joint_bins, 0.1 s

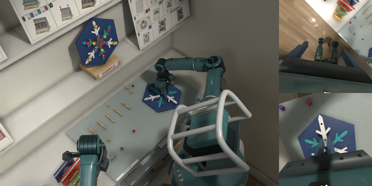R joints 57 92 -82 84 99 -79 -162, 280 -577 55, -22 13 -97, 48 88 1, 12. L joints 112 32 -77 99 -67 110 -107, 401 115 388, 0 0 -100, 0 -100 0, 110. Torso joints 366. Base. Camera 139 481 1354, 18 -61 -77, -96 -27 -1

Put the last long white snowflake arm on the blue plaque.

128 127 128 127 128 129 128 0 128 128 128 128 128 128 128 255 128 128 128 128
